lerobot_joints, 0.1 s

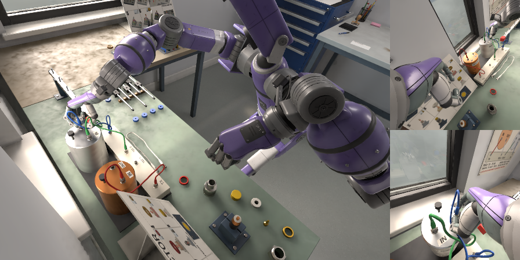R joints 141 19 -114 62 -105 52 -81, 769 -92 153, 25 36 -90, 81 -58 0, 2, tips 17 34 106, 20 58 109, 6 44 68, -10 40 61. L joints 139 73 -61 110 95 -92 34, 474 289 317, -2 -14 -99, -99 14 0, 13, tips 17 -27 106, 17 -67 107, 7 -44 74, -10 -40 66. Torso joints 280. Base. Camera 713 503 720, -38 -57 -73, -88 45 11
{"right_j1.pos": 141.1, "right_j2.pos": 18.8, "right_j3.pos": -114.5, "right_j4.pos": 62.3, "right_j5.pos": -105.2, "right_j6.pos": 52.1, "right_j7.pos": -81.3, "right_grip.pos": 2, "right_thumb_x.pos": 17.2, "right_thumb_y.pos": 33.9, "right_thumb_z.pos": 106.2, "right_index_x.pos": 19.5, "right_index_y.pos": 57.8, "right_index_z.pos": 108.6, "right_middle_x.pos": 6.4, "right_middle_y.pos": 43.9, "right_middle_z.pos": 68.2, "right_ring_x.pos": -9.8, "right_ring_y.pos": 40.2, "right_ring_z.pos": 60.8, "left_j1.pos": 138.9, "left_j2.pos": 73.5, "left_j3.pos": -61.5, "left_j4.pos": 110.3, "left_j5.pos": 95.3, "left_j6.pos": -91.7, "left_j7.pos": 34.0, "left_grip.pos": 13, "left_thumb_x.pos": 17.3, "left_thumb_y.pos": -27.5, "left_thumb_z.pos": 106.3, "left_index_x.pos": 17.3, "left_index_y.pos": -67.0, "left_index_z.pos": 107.5, "left_middle_x.pos": 6.6, "left_middle_y.pos": -43.7, "left_middle_z.pos": 74.1, "left_ring_x.pos": -10.0, "left_ring_y.pos": -40.2, "left_ring_z.pos": 66.0, "t1.pos": 280.4, "forward.pos": 0.0, "left.pos": 0.0, "turn_left.pos": 0.0}

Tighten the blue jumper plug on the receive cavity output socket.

{"right_j1.pos": 141.5, "right_j2.pos": 13.5, "right_j3.pos": -116.5, "right_j4.pos": 59.7, "right_j5.pos": -107.9, "right_j6.pos": 61.4, "right_j7.pos": -66.0, "right_grip.pos": 0, "right_thumb_x.pos": 19.3, "right_thumb_y.pos": 50.2, "right_thumb_z.pos": 96.8, "right_index_x.pos": 21.4, "right_index_y.pos": 41.2, "right_index_z.pos": 97.7, "right_middle_x.pos": 6.4, "right_middle_y.pos": 43.9, "right_middle_z.pos": 65.7, "right_ring_x.pos": -9.8, "right_ring_y.pos": 40.8, "right_ring_z.pos": 58.1, "left_j1.pos": 138.9, "left_j2.pos": 73.5, "left_j3.pos": -61.5, "left_j4.pos": 110.2, "left_j5.pos": 95.3, "left_j6.pos": -91.7, "left_j7.pos": 34.0, "left_grip.pos": 13, "left_thumb_x.pos": 17.3, "left_thumb_y.pos": -27.5, "left_thumb_z.pos": 106.3, "left_index_x.pos": 17.2, "left_index_y.pos": -66.8, "left_index_z.pos": 107.4, "left_middle_x.pos": 6.6, "left_middle_y.pos": -43.7, "left_middle_z.pos": 74.2, "left_ring_x.pos": -10.0, "left_ring_y.pos": -40.2, "left_ring_z.pos": 65.4, "t1.pos": 280.3, "forward.pos": 0.0, "left.pos": 0.0, "turn_left.pos": 0.0}
